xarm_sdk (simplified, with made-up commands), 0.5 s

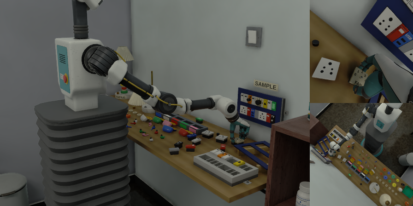R 671 -305 38, 0 0 -100, 100 3 0, 43, tips 15 17 124, 23 75 126, 7 75 125, -10 40 61, -21 40 55. Base. Camera -540 -1443 682, 51 81 -27, 84 -54 -1
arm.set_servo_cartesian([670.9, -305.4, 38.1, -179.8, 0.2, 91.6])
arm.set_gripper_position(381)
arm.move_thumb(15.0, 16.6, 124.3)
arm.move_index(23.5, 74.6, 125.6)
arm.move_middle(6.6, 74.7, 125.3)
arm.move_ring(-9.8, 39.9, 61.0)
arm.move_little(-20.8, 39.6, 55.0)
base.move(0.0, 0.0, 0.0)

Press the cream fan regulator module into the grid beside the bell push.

arm.set_servo_cartesian([644.3, -326.6, 95.0, -179.8, 0.2, 91.6])
arm.set_gripper_position(253)
arm.move_thumb(16.2, 35.7, 121.1)
arm.move_index(22.5, 64.4, 124.2)
arm.move_middle(6.4, 65.2, 123.0)
arm.move_ring(-9.7, 41.1, 56.6)
arm.move_little(-20.8, 39.6, 53.0)
